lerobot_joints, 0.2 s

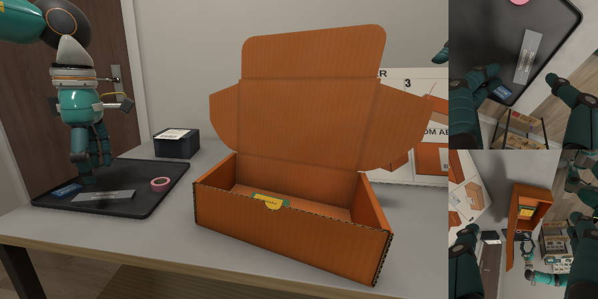R joints 92 84 -53 90 124 -88 -148, 506 -267 271, -1 50 -87, -100 -1 1, 126, tips 0 -75 146, 12 74 147, -12 74 147. L joints 80 78 -64 105 -93 83 -105, 486 317 74, 1 2 -100, -87 -49 -2, 64, tips 0 42 145, 12 -40 147, -12 -40 147. Torso joints 430. Base. Head 10 19. Camera 195 16 228, 93 16 -32, 17 -99 0
{"right_j1.pos": 92.0, "right_j2.pos": 84.0, "right_j3.pos": -53.4, "right_j4.pos": 90.2, "right_j5.pos": 123.9, "right_j6.pos": -87.6, "right_j7.pos": -147.8, "right_grip.pos": 100, "right_thumb_x.pos": 0.0, "right_thumb_y.pos": -75.0, "right_thumb_z.pos": 145.5, "right_index_x.pos": 11.5, "right_index_y.pos": 74.0, "right_index_z.pos": 146.5, "right_middle_x.pos": -11.5, "right_middle_y.pos": 73.8, "right_middle_z.pos": 146.7, "left_j1.pos": 80.4, "left_j2.pos": 78.4, "left_j3.pos": -63.7, "left_j4.pos": 104.6, "left_j5.pos": -92.7, "left_j6.pos": 82.7, "left_j7.pos": -105.2, "left_grip.pos": 51, "left_thumb_x.pos": 0.0, "left_thumb_y.pos": 41.5, "left_thumb_z.pos": 145.1, "left_index_x.pos": 11.5, "left_index_y.pos": -40.1, "left_index_z.pos": 146.6, "left_middle_x.pos": -11.5, "left_middle_y.pos": -39.7, "left_middle_z.pos": 146.7, "t1.pos": 430.1, "forward.pos": 0.0, "left.pos": 0.0, "turn_left.pos": 0.0, "pan.pos": 9.8, "tilt.pos": 18.9}

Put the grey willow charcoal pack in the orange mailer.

{"right_j1.pos": 92.1, "right_j2.pos": 83.9, "right_j3.pos": -53.4, "right_j4.pos": 90.2, "right_j5.pos": 123.9, "right_j6.pos": -87.6, "right_j7.pos": -147.8, "right_grip.pos": 100, "right_thumb_x.pos": 0.0, "right_thumb_y.pos": -74.9, "right_thumb_z.pos": 145.6, "right_index_x.pos": 11.5, "right_index_y.pos": 73.7, "right_index_z.pos": 146.2, "right_middle_x.pos": -11.5, "right_middle_y.pos": 73.6, "right_middle_z.pos": 146.8, "left_j1.pos": 80.4, "left_j2.pos": 78.4, "left_j3.pos": -63.8, "left_j4.pos": 104.6, "left_j5.pos": -92.9, "left_j6.pos": 82.6, "left_j7.pos": -105.2, "left_grip.pos": 52, "left_thumb_x.pos": 0.0, "left_thumb_y.pos": 41.5, "left_thumb_z.pos": 145.1, "left_index_x.pos": 11.5, "left_index_y.pos": -40.4, "left_index_z.pos": 146.6, "left_middle_x.pos": -11.5, "left_middle_y.pos": -40.7, "left_middle_z.pos": 146.7, "t1.pos": 430.1, "forward.pos": 0.0, "left.pos": -0.1, "turn_left.pos": 0.0, "pan.pos": 9.8, "tilt.pos": 18.9}
